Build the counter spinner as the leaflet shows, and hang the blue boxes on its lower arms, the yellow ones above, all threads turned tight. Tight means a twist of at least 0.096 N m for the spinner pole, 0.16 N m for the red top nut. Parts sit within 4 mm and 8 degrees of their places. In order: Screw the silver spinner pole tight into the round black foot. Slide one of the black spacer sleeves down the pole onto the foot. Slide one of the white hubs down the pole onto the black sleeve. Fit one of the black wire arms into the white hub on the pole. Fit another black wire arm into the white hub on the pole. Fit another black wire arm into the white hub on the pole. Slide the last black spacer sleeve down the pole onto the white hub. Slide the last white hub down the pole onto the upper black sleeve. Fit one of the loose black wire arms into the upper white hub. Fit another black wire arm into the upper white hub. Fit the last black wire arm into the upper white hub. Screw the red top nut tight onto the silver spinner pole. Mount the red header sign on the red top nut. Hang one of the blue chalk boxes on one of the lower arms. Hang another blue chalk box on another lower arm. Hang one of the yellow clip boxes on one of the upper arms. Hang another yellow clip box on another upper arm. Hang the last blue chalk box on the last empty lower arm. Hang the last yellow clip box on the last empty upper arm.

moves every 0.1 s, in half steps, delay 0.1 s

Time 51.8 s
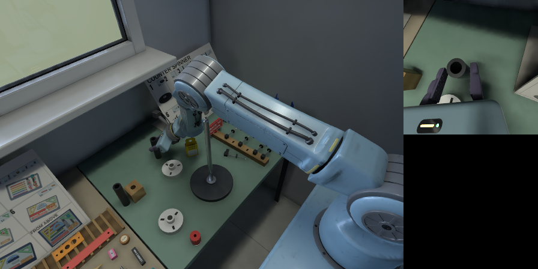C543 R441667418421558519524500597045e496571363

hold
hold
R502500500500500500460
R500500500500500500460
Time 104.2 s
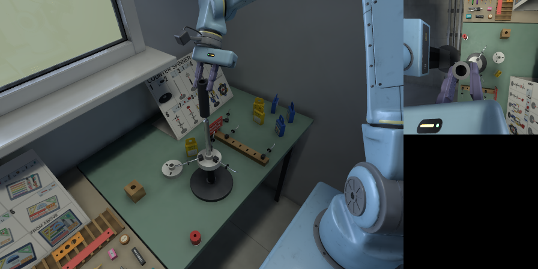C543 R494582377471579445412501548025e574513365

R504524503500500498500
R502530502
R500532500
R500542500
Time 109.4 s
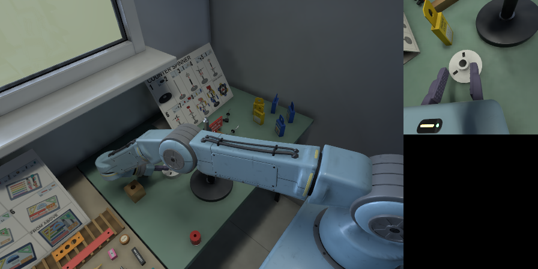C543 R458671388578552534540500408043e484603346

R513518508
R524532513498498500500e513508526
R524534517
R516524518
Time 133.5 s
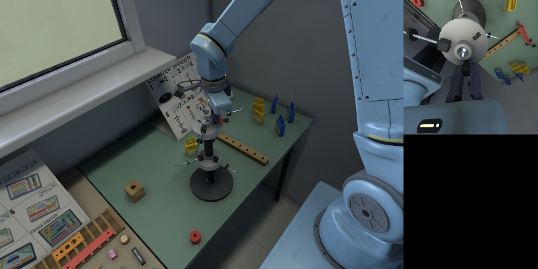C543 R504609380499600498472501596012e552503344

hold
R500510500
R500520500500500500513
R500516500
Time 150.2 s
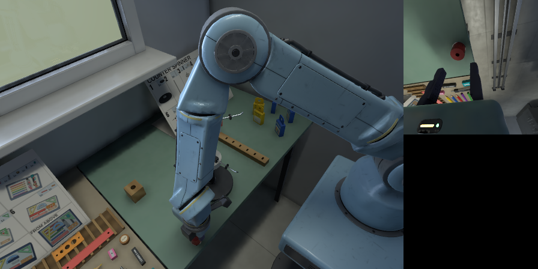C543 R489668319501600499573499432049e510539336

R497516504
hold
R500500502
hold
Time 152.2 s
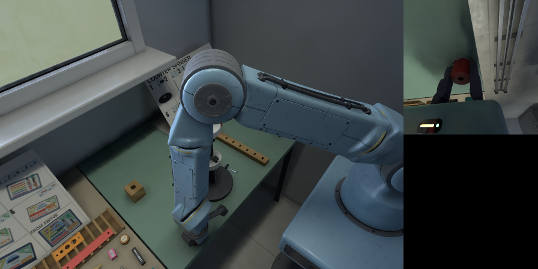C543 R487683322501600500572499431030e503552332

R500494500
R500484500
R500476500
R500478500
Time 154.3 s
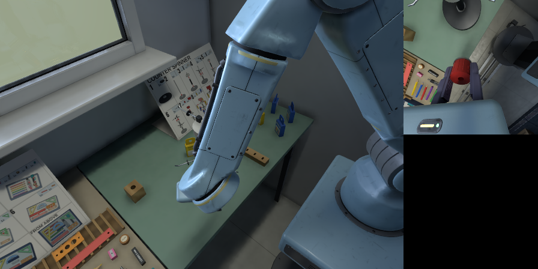C543 R502625331504589545600494503030e537509325

R517414569494466483500
R510424574488468484500
R503438577482472485500
R499452577477476489500
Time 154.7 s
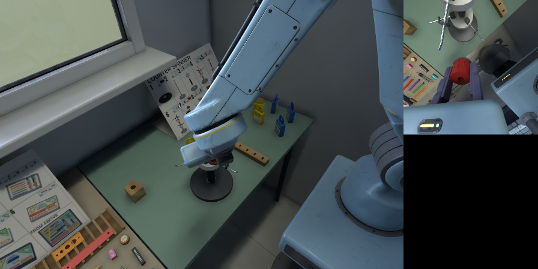C543 R505605345504591542594482531030e557498332

R495460580473480492500
R490470583468482496500
R486480587464484499500
R484494583463486503500
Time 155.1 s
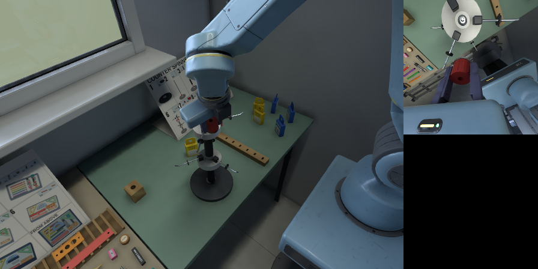C543 R504596365504598520586486550030e566497343

R483504576465488503500
R487518551477494503500
R493530521
R499524504
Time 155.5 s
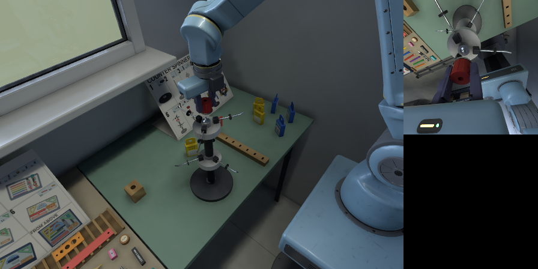C543 R501598379501600499583500556030e563501355

hold
hold
hold
hold
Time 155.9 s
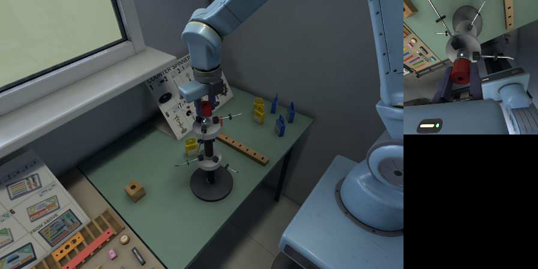C543 R501600379501600500583499556030e563501356

hold
R498510500
R498518500
R498520500
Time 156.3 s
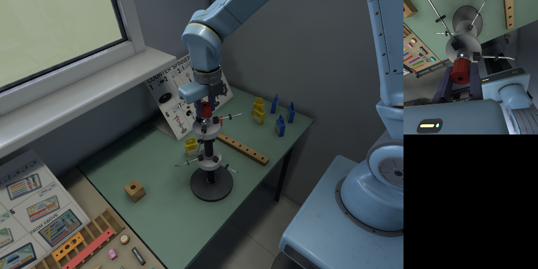C543 R501602379501600500582499557030e562502357

R500516500
hold
hold
R500498498
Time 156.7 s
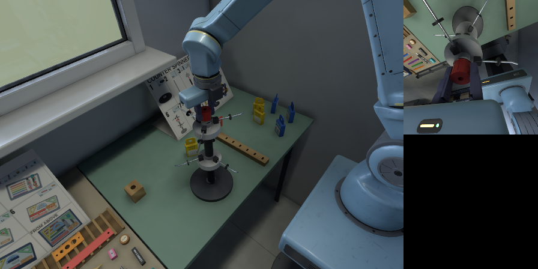C543 R501605379501600500583500556030e561503357

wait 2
R500500498
R500502498500504500500
R503504494500534500500
R503504490500566500500
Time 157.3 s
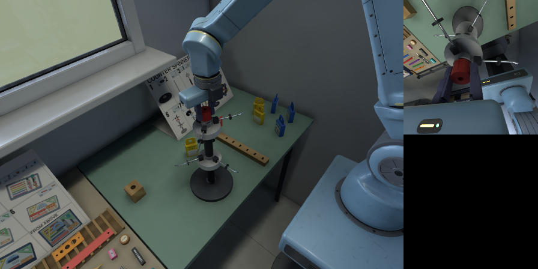C543 R501605379501600500588500548030e561503357

R502504486500590500500
R500504484500602500500
R498504484500608500500
R494504485498610500500
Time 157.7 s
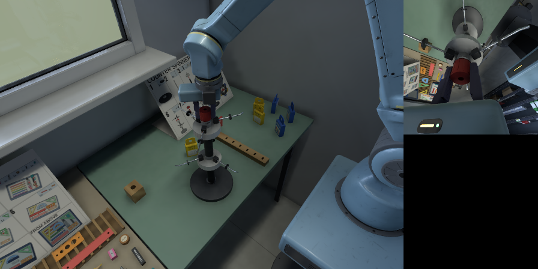C543 R501605376500600500597500476030e559501351

R492504487498608500500
R490504486500608500500
R487504490500610500500
R485502492498608500500
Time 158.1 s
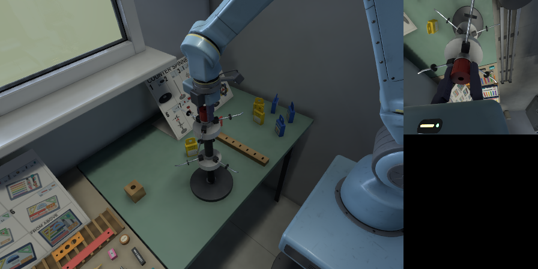C543 R499605374500600500549500413030e556501346

R484502496500608502500
R484504498500610502500e478506473
R484502502500608502500
R485502504500608502500
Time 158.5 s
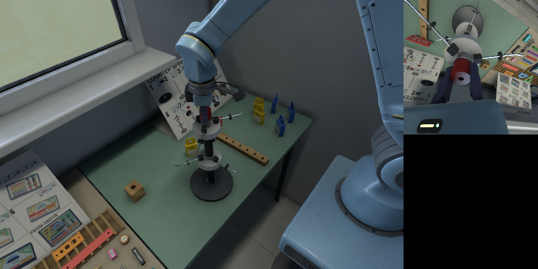C543 R496605373500600500470500405030e552502341

R487502508500608502500
R488502511500608502500
R490502511500608502500
R494502513500608502500
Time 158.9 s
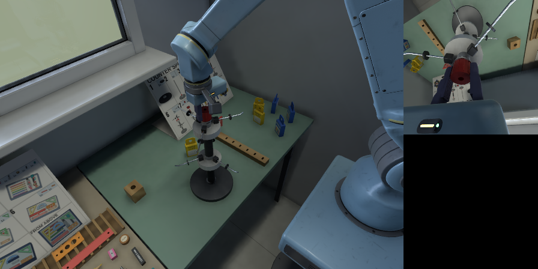C543 R494605375500600501415500448030e548504338

R496502514500610502500
R500502514500608502500
R502502512500608502500e476512472
R506502513500610502500
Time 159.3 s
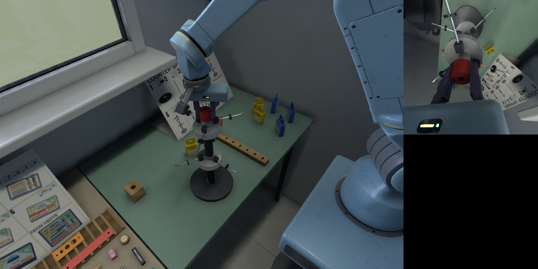C543 R494605378501600501407500537030e542506332

R509502511500608502500
R511502510500608502500
R511502506500608500500
R514502504502606500500
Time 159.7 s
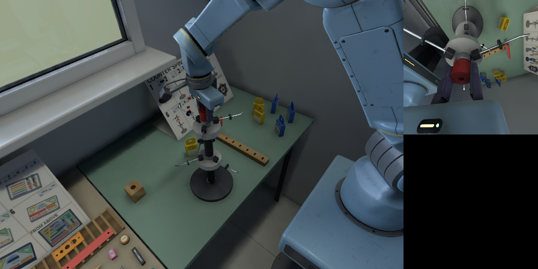C543 R496605381501600501464500593030e537509326

R514502500502608502500
R514502498500608500500
R513502494500606500500
R511502491502604500500e467530449
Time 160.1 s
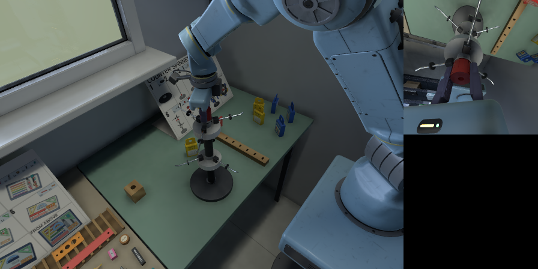C543 R499605381501600500534499594030e534512320

R509502491500592500500
R505502491500572500500
R503502494502542500500
hold
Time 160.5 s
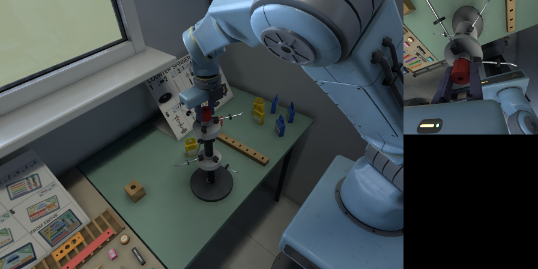C543 R501605379501600500583499556030e528518311

R500502498
hold
R500502498500498500511
hold
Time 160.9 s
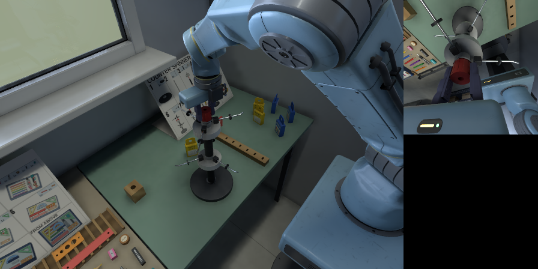C543 R501605379501600500584499554030e527518310

hold
hold
R498502500500494500500
R499500506500464500500
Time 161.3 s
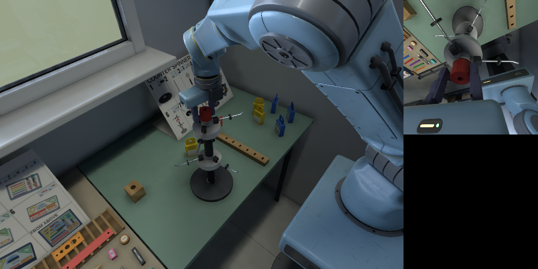C543 R501605379501600500584499555041e527518310

R496500512500430500500
R492500515500408500500
R486498510500396500500
R483498506500392500500
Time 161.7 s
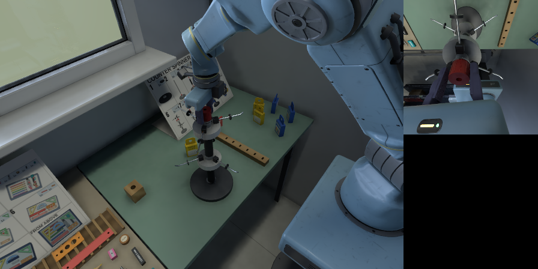C543 R499605381501600501533499594041e533513319

R483500504500392500500
R482500500500392500500
R482500496500390500500
R483500492500392500500
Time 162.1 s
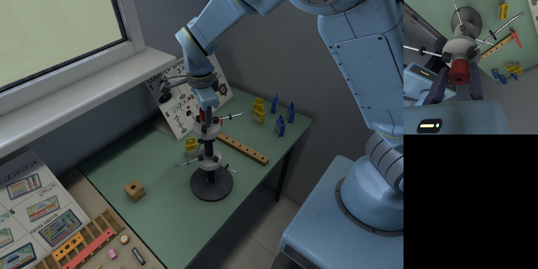C543 R496605381501600501462499592041e537510325

R486500488500392500500
R490500484500392500500
R492500483500392500500
R496500483500392500500
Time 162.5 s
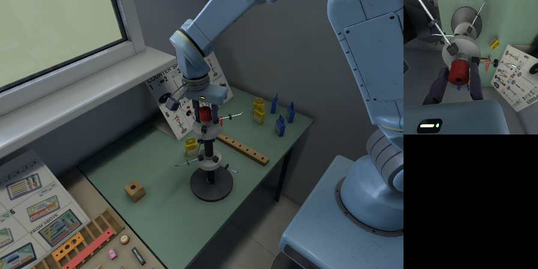C543 R493605378500600501403500524041e542506333

R499500482500390498500
R502498482500392498500
R506500483500390500500
R512500486500392500500
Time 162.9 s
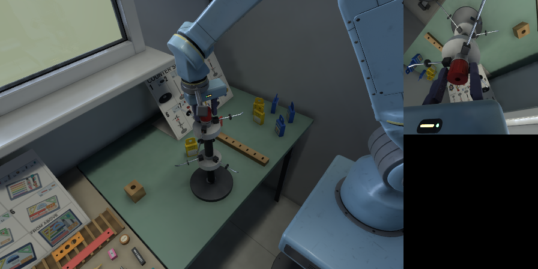C543 R493605374500600500417500444041e547504338

R514500486500392500500
R516500490500392500500
R517500494500392500500
R518500499500392500500
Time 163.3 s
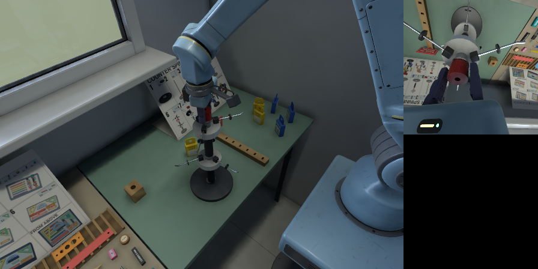C543 R496605372500600500476500403041e551502341

R518500500500392500500
R518500504500394500500
R515500508500396500500
R514500512500396500500e514498514
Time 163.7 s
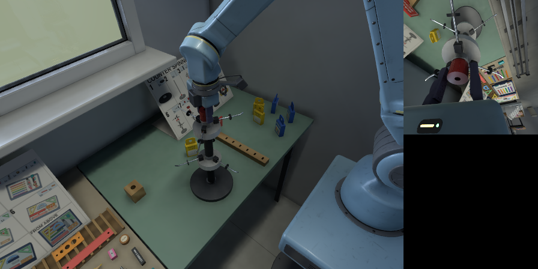C543 R500605373501600500562500422041e557501347

R512500514500396500500e514500516
R508500513500396500500
R506500517500396500500
R500500516500406500500
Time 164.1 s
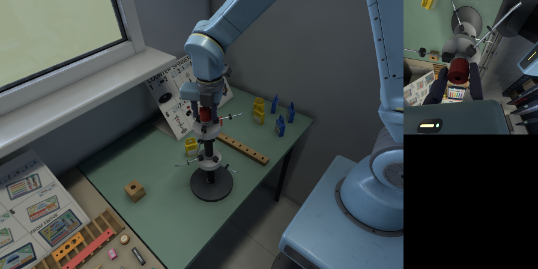C543 R502605376501600500599499490041e560501352

R494500511500420500500
R493500507500450500500
R495500503500480500500
hold
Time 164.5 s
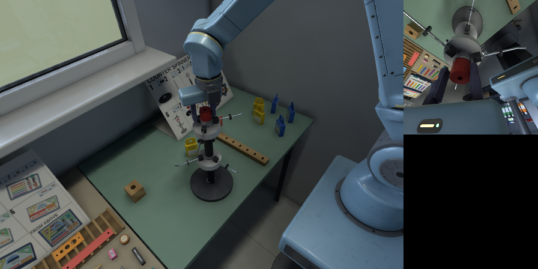C543 R501605378501600500595499530041e560502355

hold
R500500500500502500487
hold
hold
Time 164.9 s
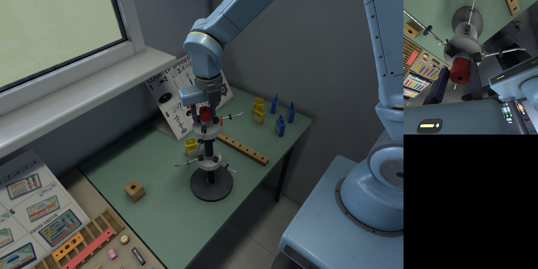C543 R501605378501600500596499530038e560502355

hold
R500500498500510500500
R499500494500540500500
R499500490500572500497
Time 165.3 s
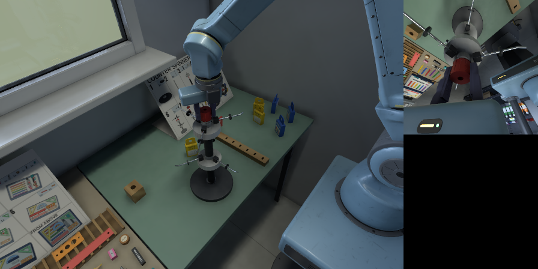C543 R501605377501600500599499516031e560502354

R498500488500592502500
R496500487500604502500
R492500487500608500500
R489500488500608500500
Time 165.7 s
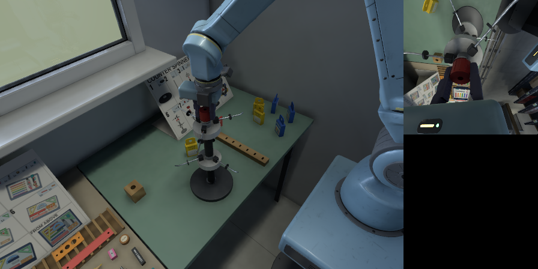C543 R501605375501600500588499453031e559502350

R489500490500608500500
R487500494500608500500
R486500496500606500500
R486500498500608500500e478504473
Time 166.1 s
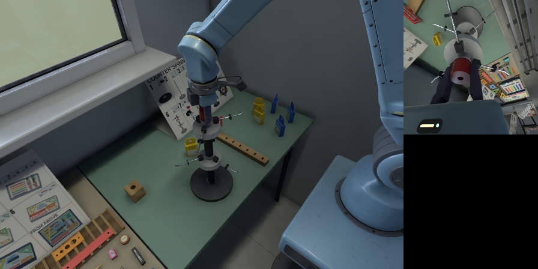C543 R498605373501600500516500401031e554502344

R486500502500606500500
R487500504500608500500
R489500507500608500500
R491500509500608500500
